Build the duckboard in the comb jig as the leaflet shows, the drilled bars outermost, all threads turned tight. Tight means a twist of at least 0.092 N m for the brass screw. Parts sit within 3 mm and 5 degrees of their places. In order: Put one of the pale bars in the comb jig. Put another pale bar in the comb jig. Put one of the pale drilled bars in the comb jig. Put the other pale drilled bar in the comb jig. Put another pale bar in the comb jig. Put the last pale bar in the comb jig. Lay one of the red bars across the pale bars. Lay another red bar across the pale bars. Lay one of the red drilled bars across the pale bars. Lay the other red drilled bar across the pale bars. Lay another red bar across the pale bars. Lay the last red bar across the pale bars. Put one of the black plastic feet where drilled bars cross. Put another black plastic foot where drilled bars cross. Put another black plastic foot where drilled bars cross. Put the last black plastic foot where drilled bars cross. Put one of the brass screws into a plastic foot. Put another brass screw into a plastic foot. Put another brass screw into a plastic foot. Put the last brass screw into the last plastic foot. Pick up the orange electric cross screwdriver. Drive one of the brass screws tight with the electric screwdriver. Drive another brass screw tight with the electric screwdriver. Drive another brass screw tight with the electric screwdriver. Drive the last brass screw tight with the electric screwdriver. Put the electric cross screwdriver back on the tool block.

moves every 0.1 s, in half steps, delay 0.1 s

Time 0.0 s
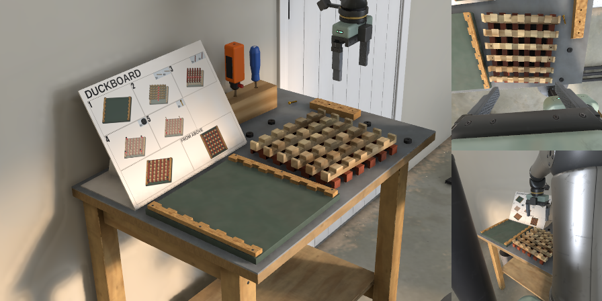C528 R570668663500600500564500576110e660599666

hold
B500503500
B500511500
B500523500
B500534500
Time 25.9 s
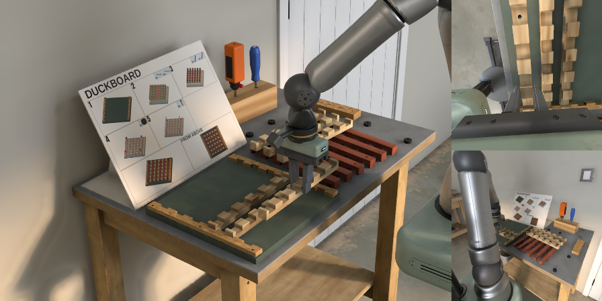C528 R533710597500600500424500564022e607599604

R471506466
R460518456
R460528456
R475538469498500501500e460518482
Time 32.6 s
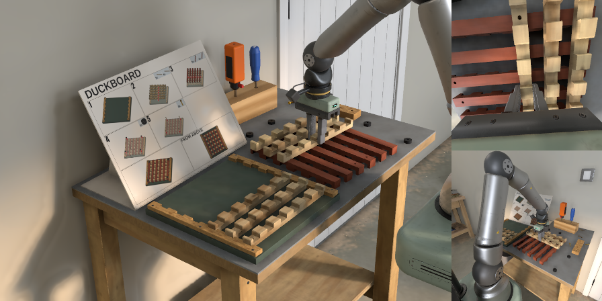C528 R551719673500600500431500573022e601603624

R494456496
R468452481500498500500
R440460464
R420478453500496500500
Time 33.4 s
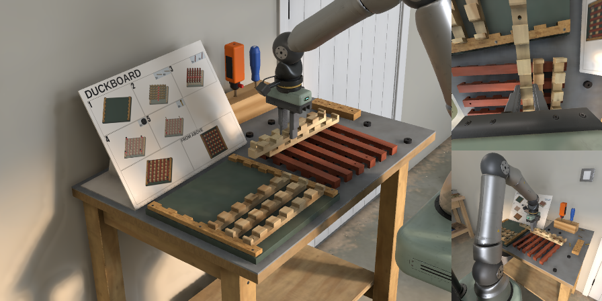C528 R527709659501600500429500570022e593606619

R406502445499494503500
R406502445501496502500
R406502445500496500500e440534481
R409504446500496500500
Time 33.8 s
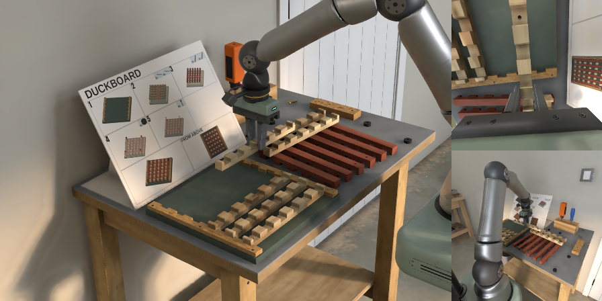C528 R506710647500600500426500567022e580612617

R413502447501496502500
R431502459501496502500
R453502474
R475500486498498501500
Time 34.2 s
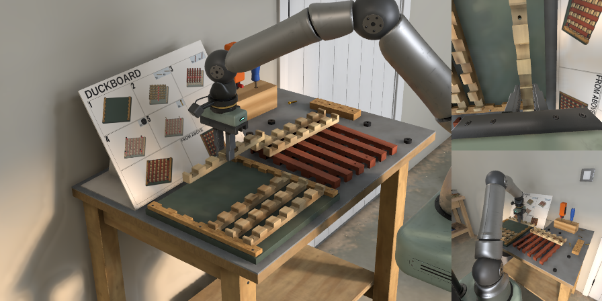C528 R489711637500600500424500565022e570620614

hold
hold
hold
R487502484
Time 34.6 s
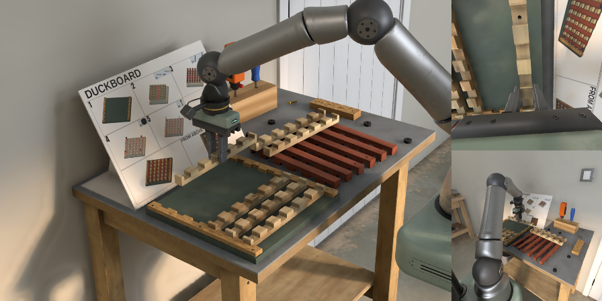C528 R487710636500600499423500564022e569620615

R471506466
R462518455
R463528457
R476536473
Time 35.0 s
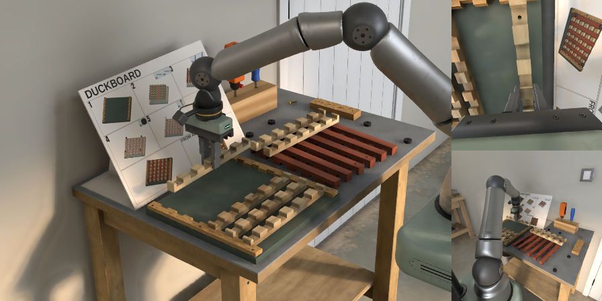C528 R481713628500600499423501564022e564625612

R492538490
R499532498
R500526500
hold
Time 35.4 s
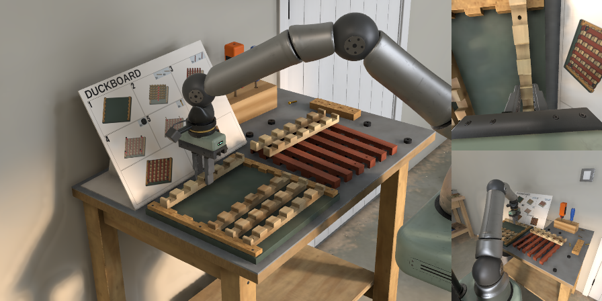C528 R479721626500600500424500564022e561628612

hold
R500500500500500500500
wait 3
R500500500500500500512
hold
R500502500
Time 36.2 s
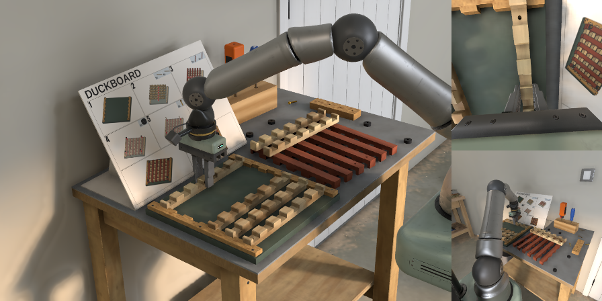C528 R479721626500600500424500565034e561628611

hold
hold
hold
R500498500
R500480500
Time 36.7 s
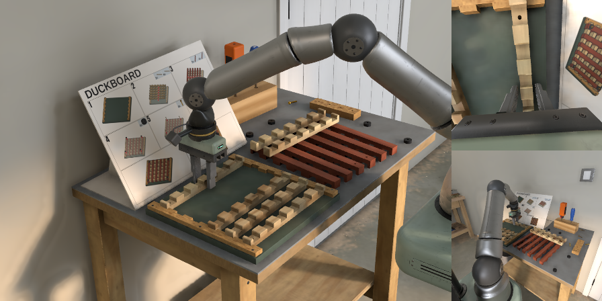C528 R479721626500600500424500565034e561628611

R503458501500500500503
R517444515
R538444534500502500500
R561460555500504500500
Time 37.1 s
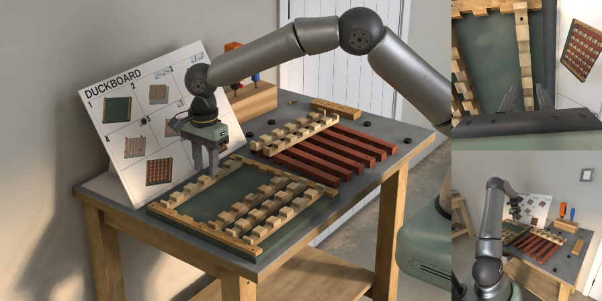C528 R483711629499600500424500565037e567622613

R577484566500504500500
R581498571500504500500
R583502572499504498500
R583500572499504498500
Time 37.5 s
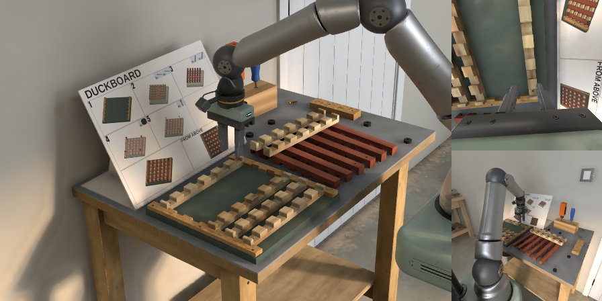C528 R501709645500600500426500567037e579613618

R581500573500504500500
R583500570500504500500
R581500571501504497500e537480511
R581500573501504497500e535484512
